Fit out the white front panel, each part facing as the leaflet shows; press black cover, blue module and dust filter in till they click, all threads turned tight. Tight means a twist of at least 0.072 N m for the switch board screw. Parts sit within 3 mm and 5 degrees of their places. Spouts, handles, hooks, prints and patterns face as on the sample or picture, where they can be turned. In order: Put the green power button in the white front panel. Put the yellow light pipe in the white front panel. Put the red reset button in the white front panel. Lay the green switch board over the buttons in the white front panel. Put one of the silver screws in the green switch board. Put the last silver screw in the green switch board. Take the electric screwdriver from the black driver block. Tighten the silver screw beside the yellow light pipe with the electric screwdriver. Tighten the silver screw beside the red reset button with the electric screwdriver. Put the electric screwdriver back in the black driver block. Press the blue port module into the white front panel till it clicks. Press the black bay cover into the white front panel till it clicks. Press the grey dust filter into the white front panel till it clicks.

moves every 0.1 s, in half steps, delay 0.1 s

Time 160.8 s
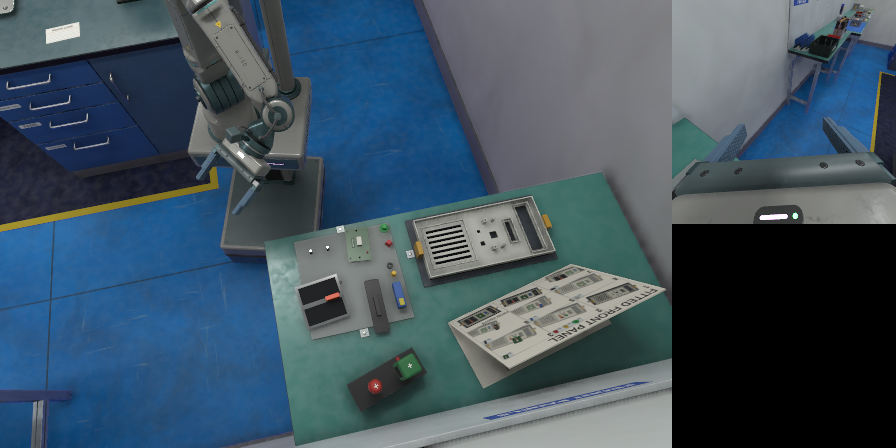C568 R428711355436549441428489569110e419629443

hold
B500500498
B499500492
B499500484
B498500474
R498500500 B497500466
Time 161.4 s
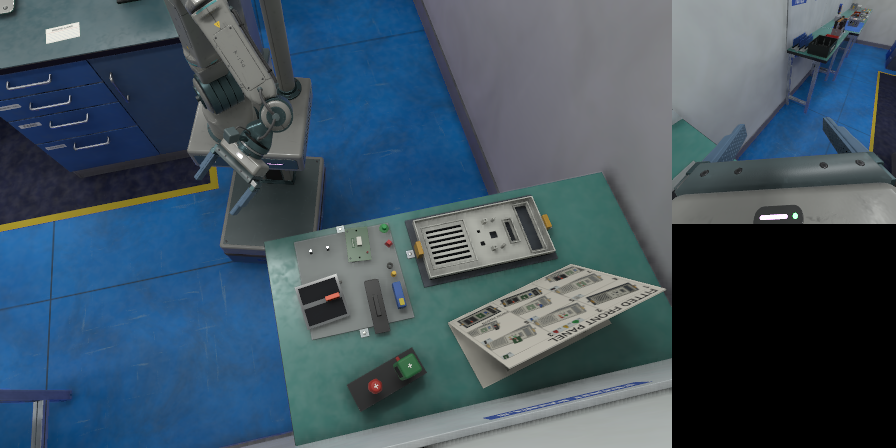C568 R426711355434549443430489571110e419629443

B496500458
B496500451
B496500445
R498500498 B495500439
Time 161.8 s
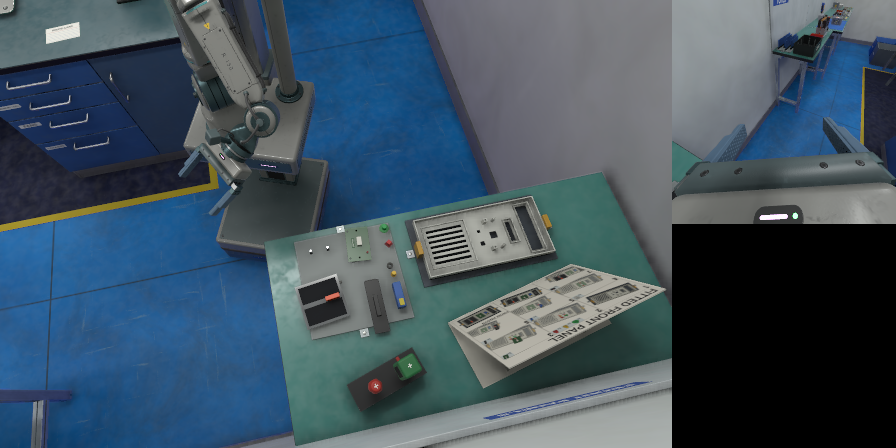C568 R413711357428549451440489579110e417629445

R498500500 B494500433
B493500427
B493500423
B493501419
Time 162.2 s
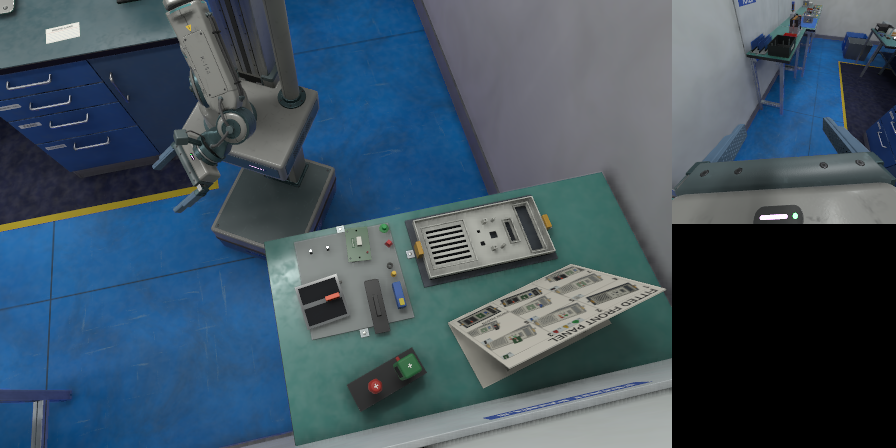C568 R393711362420549466456489589110e414629448

B493501415
R498500500 B493501413
B493501412
B493501411
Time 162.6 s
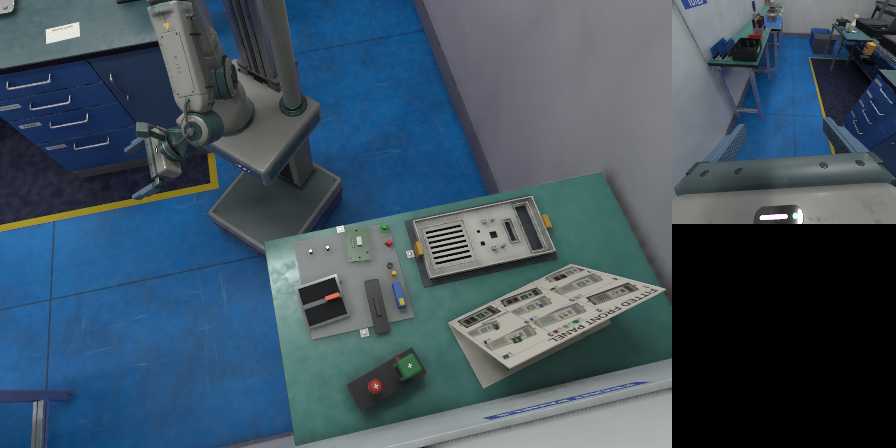C568 R371711374414549487479489597110e412629452

B492501411
B492501412
B492501414
B493501417
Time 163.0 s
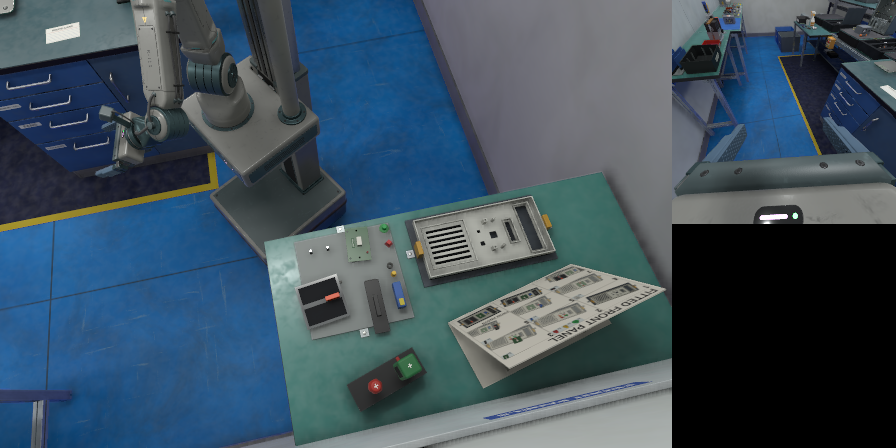C568 R352711391413549509504489599110e412629457

B494501420
B494501425
B494501429
B494501435
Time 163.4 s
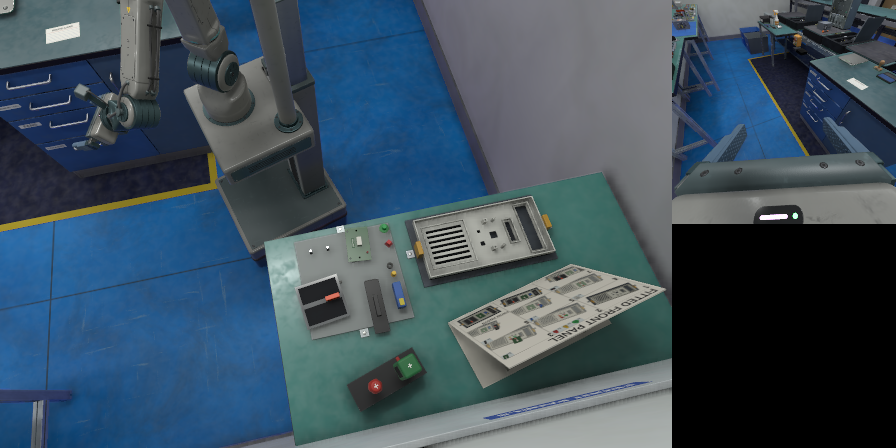C568 R339711410418549528526489596110e412629461

R502500500 B495501441
B496501448
B496501455
B497500462
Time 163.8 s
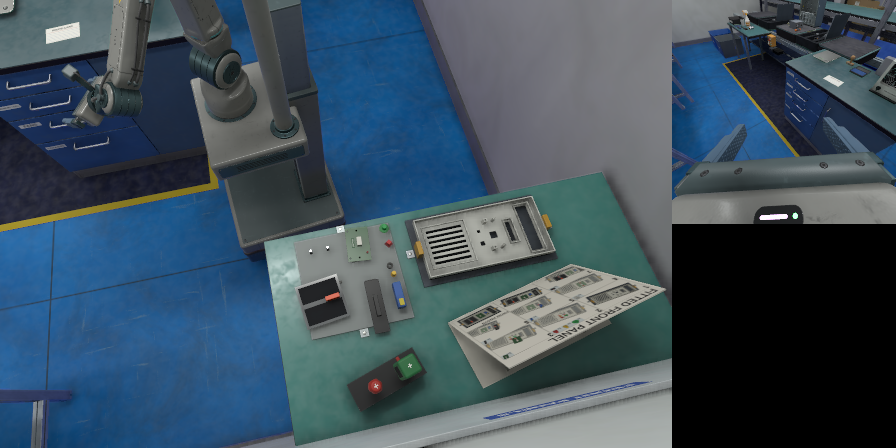C568 R333711426423549541541489590110e413629464

B498500470
R500500498 B499500478
B499500486
B498500494
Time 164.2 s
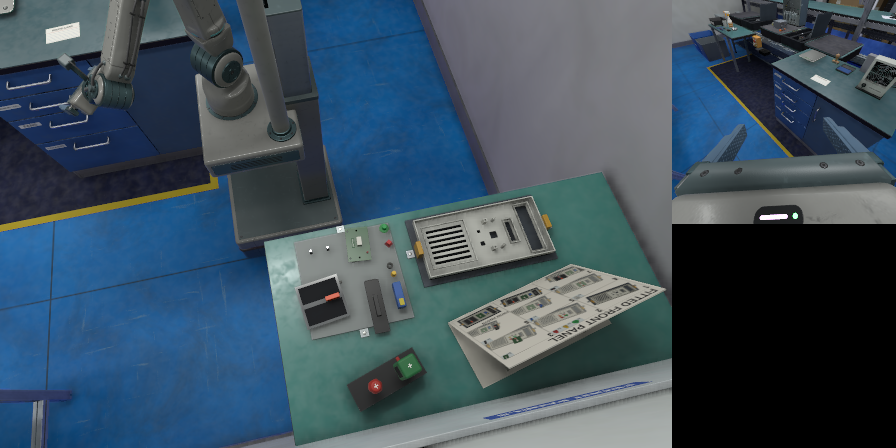C568 R330711434427549547549489587110e413629465

B492500500
B480500505
R504498500 B466500508
B453500512
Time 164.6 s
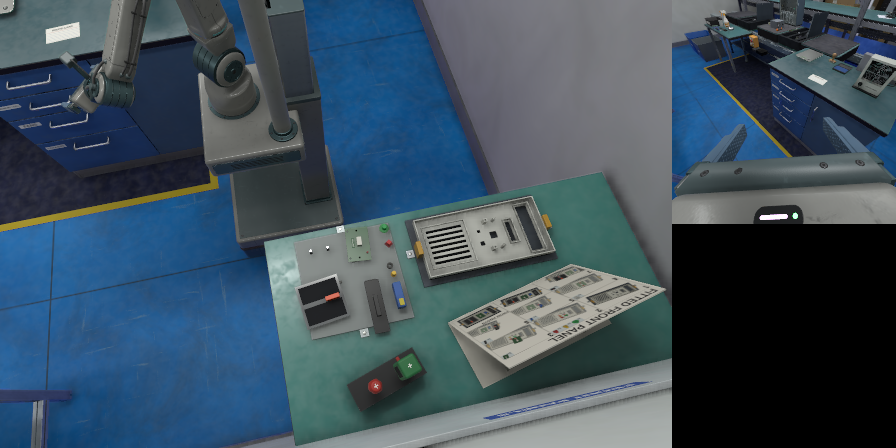C568 R335711435427549548549489586110e420629466

B443499515
B437499516
B435499515
B438499512
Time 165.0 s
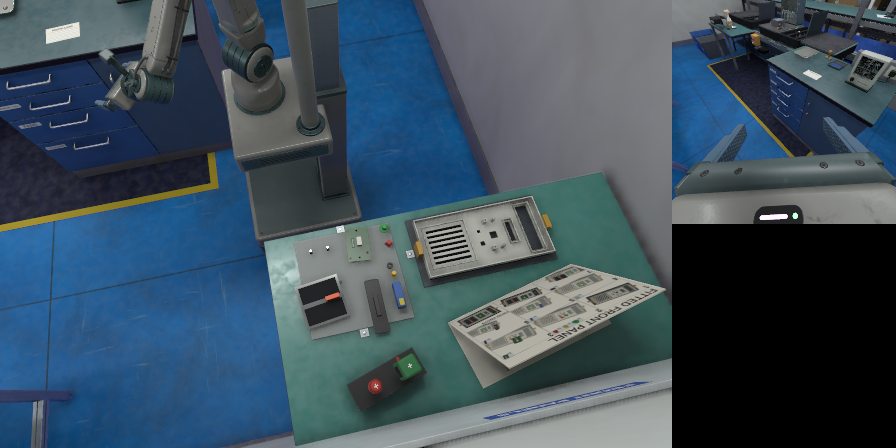C568 R360711436425549545546489588110e445629471

B444499511
B453499509
B465500506
B479500504
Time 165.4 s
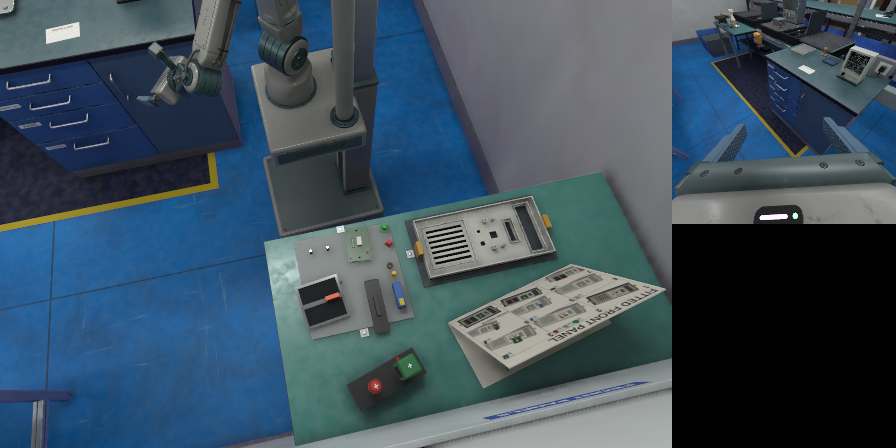C568 R383711439424549543543489590110e464629475

B492500502
B500500506
B502500514
B501500525
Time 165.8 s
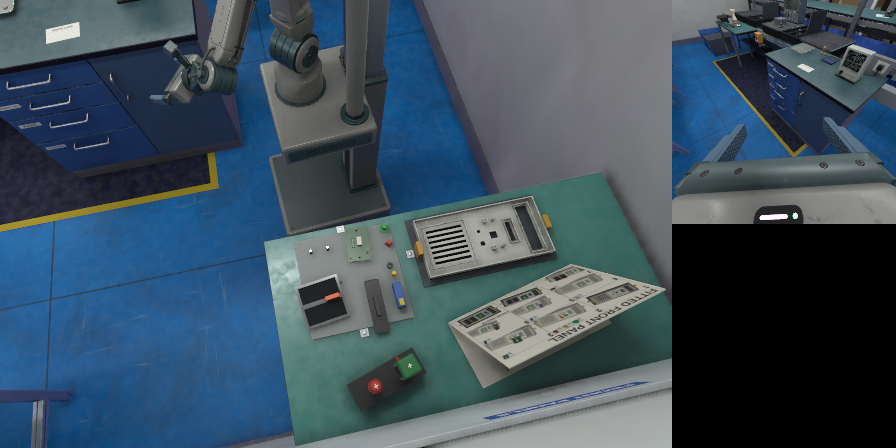C568 R387711438423549541542489590110e466629475

B501500535
B501500543
R500500498 B501500551
B501500558
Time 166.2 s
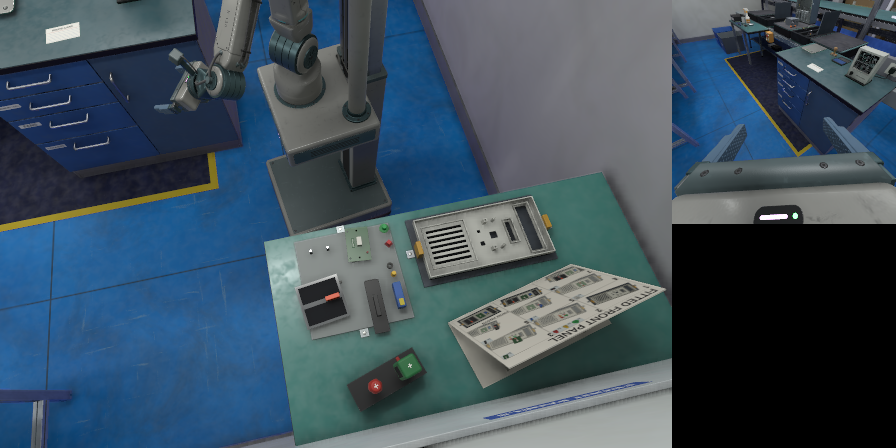C568 R391711428420549533532489594110e467629473

B501500566
B501500572
R500500500 B501500577
B502500581
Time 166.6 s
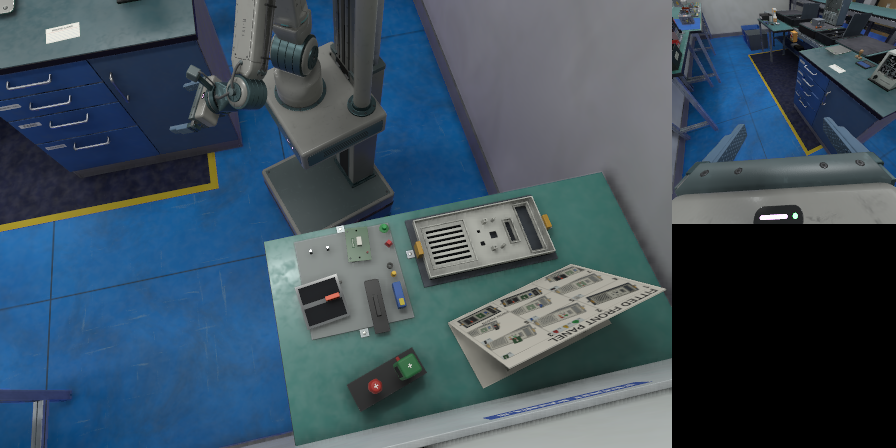C568 R403711412415549517514489598110e468629471

B502500584
B502500586
B502500587
B502500587
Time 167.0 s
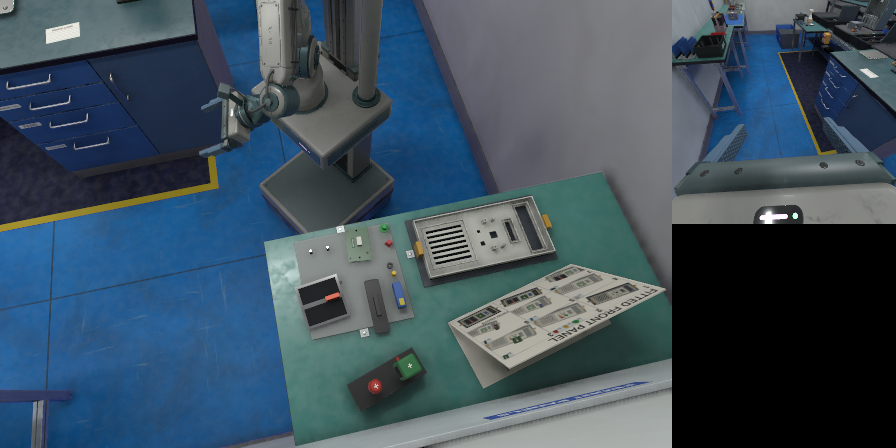C568 R421711395413549497490489599110e470629467

B502500586
R500500500 B502500584
B502500580
B501500576
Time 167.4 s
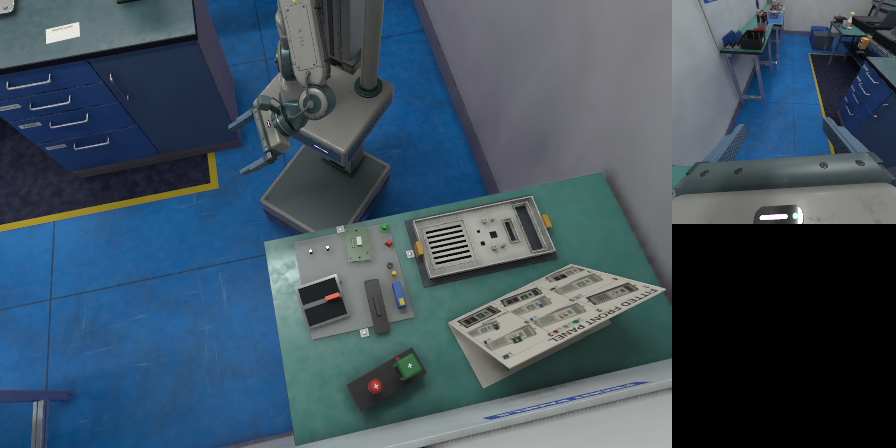C568 R443711383416549476466489593110e473629465

B501500570
B501500564
B502500556
B501500549
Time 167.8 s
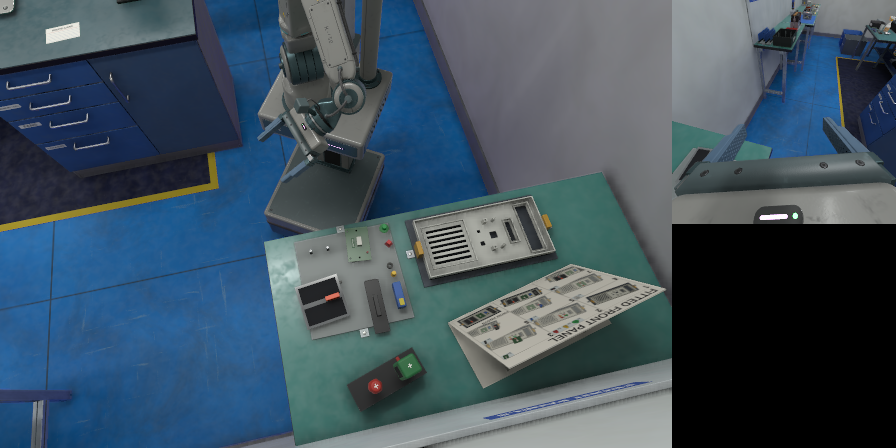C568 R463711377423549460449489585110e476629464

R498500500 B501500540
B501500532
B501500522
B500500513
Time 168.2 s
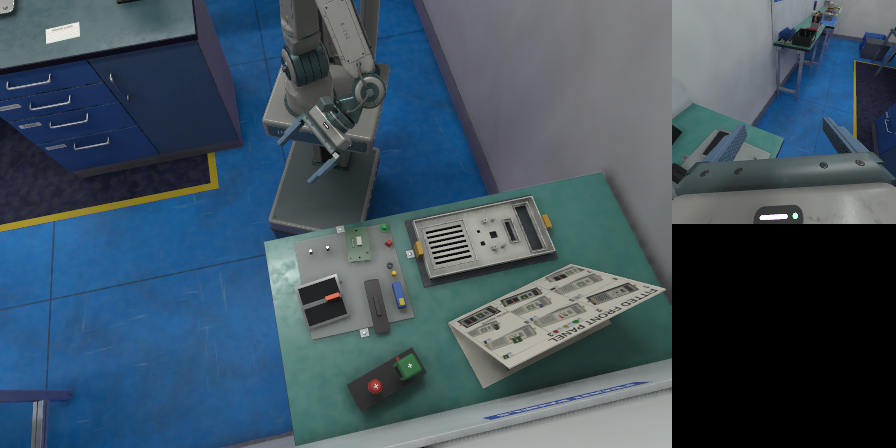C568 R474711376428549451439489579110e478629463

R498500500
hold
hold
hold
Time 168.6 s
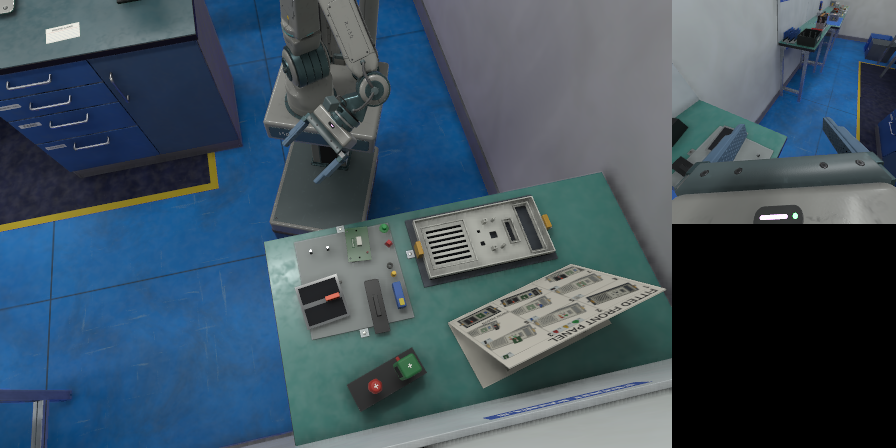C568 R475711376429549450438489578110e478629463

hold
hold
R504504492500496498500
R511510479500492496500
R520516463500484494500
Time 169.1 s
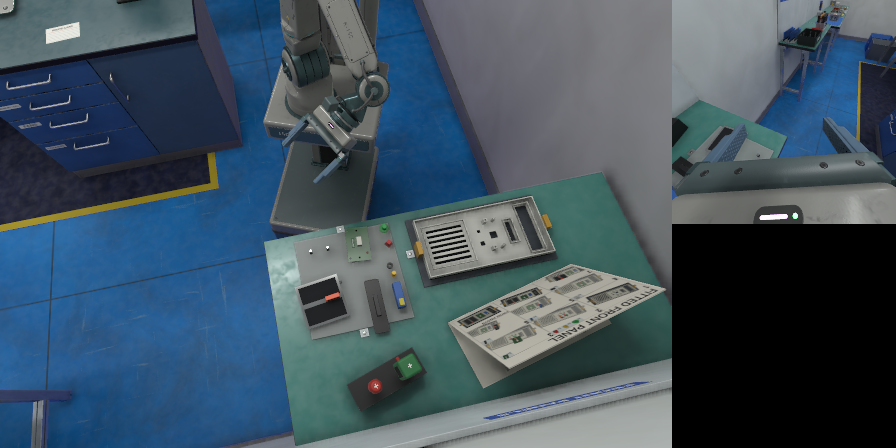C568 R476712375430550449437490577110e478629463

R531524446501478490500
R542530435501470488500
R556536427501462486500
R568542424503456486500
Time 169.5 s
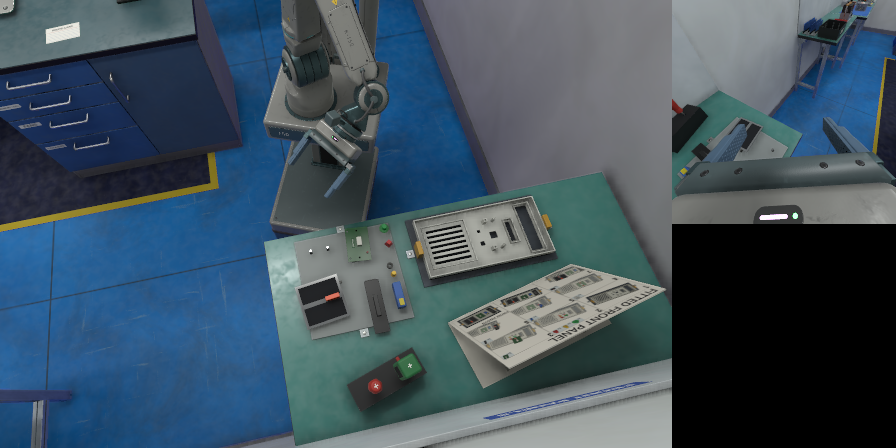C568 R483717363443555439424494565110e480629457

R578544425505452486500e528506462
R584546429509448487500e536508466
R600550434511438487500e548510469
R601552448514438491500e552512471
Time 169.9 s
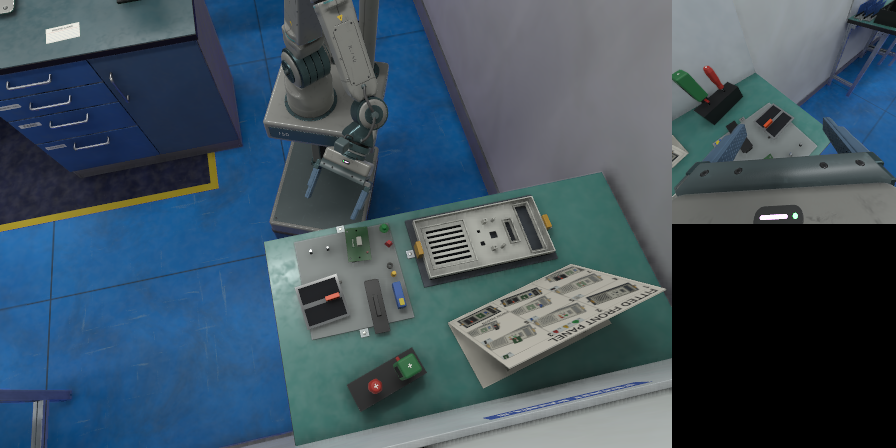C568 R498726349471562427407499537110e487631449

R590546471516442495500e549512479
R580542489518444497500e547512485
R570538502520448499500e550512491
R559534515520452503500e548512497
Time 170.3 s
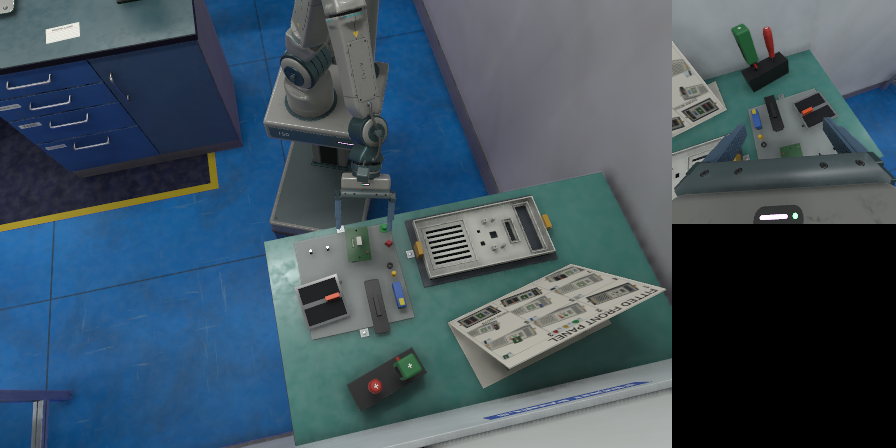C568 R516736343503572430400501497110e498634446

R549526523518456505500e544512503
R536520528518464505500
R526514527516470505500
R515510523514476505500e528508506
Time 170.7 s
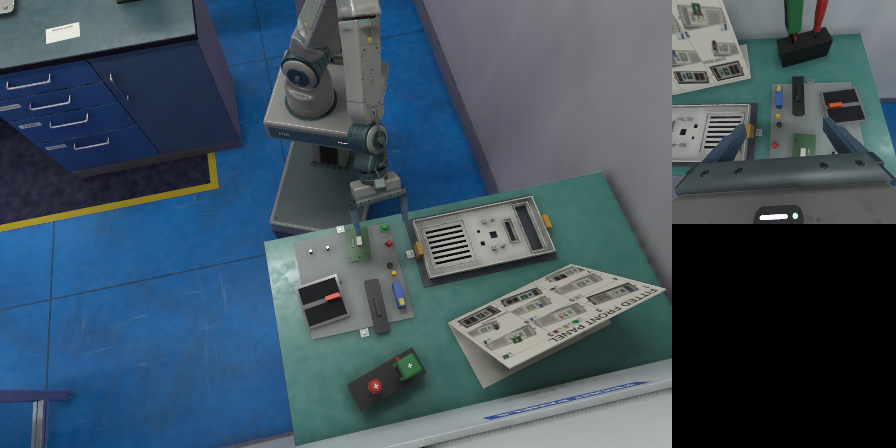C568 R525741348519581444405500468110e505636447

R509506519510484505500
R507504512506490504500
R502502506
hold
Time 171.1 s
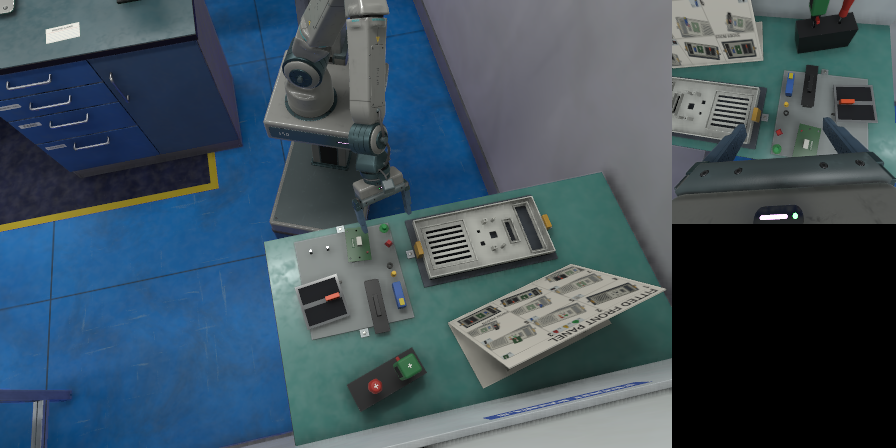C568 R527742351522585451409500458110e509637448

hold
hold
R502514508500500500460
R505528516500498500460
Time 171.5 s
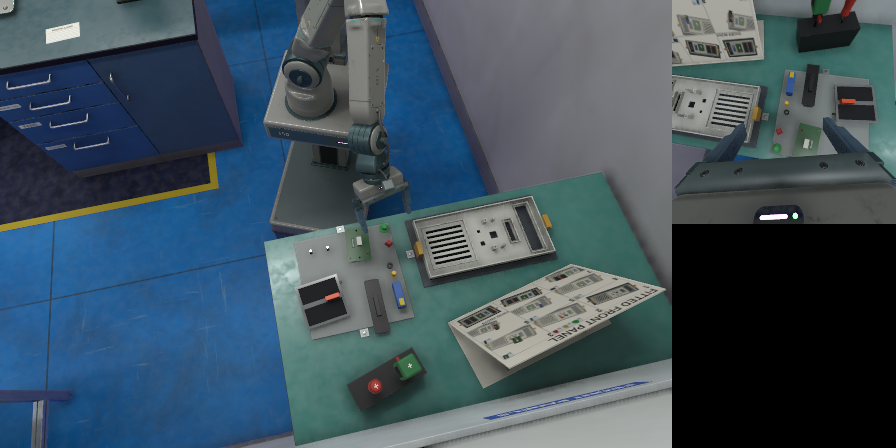C568 R527742352522585451409500458110e508636447

R507544524500496498460
R508554528500496498460
R508562534500496498460e511510475
R510570535500496500500e555526485
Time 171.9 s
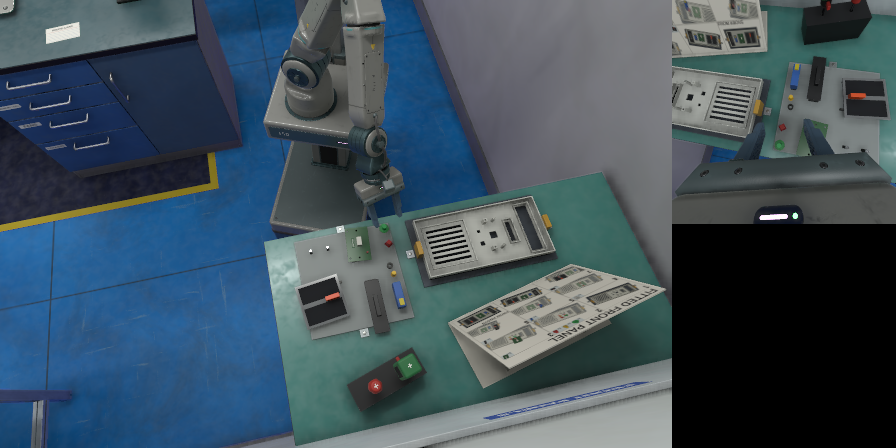C568 R529752357524584452410501456030e507637443

R510576535500496500500e588542493
R510584529498496500500e610558490
R507590522498494498500e617578481
R503582512
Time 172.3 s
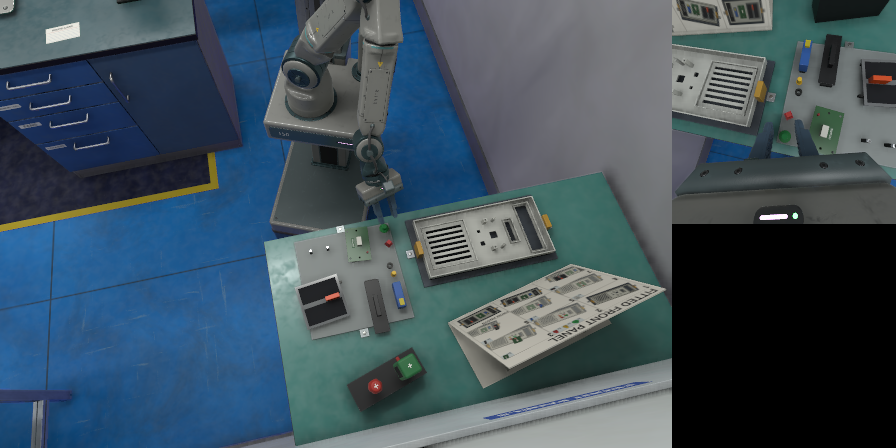C568 R530768364525584452411500454030e528649440

R502564506
R500540502
R500524500500498500500
R498514498
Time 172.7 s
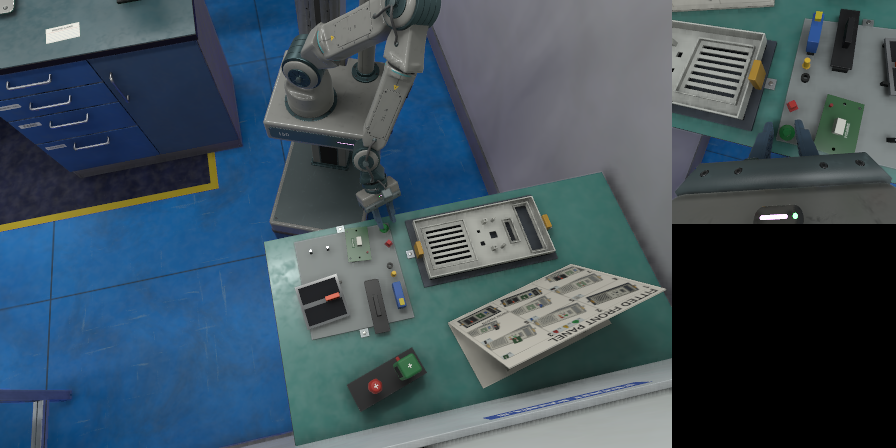C568 R531780365527584452412501452030e538659436

R498506500
hold
R502500502
hold
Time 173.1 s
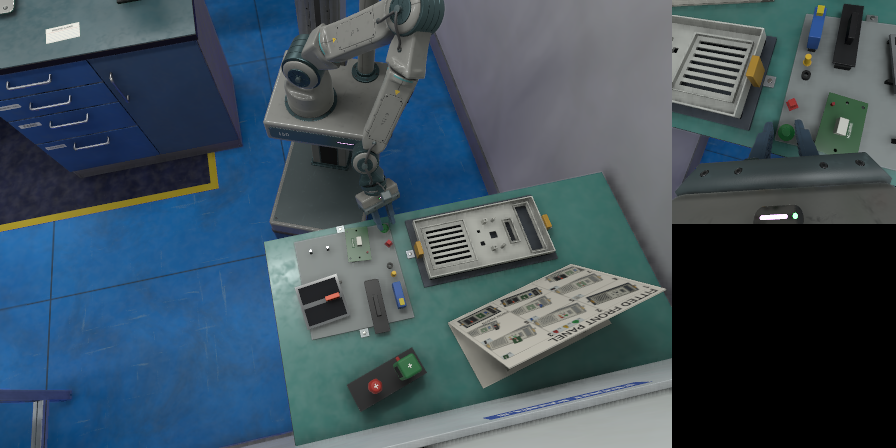C568 R531781365527584453413501452030e539660436

hold
hold
R498508498
R496516498498502500500
R496520498
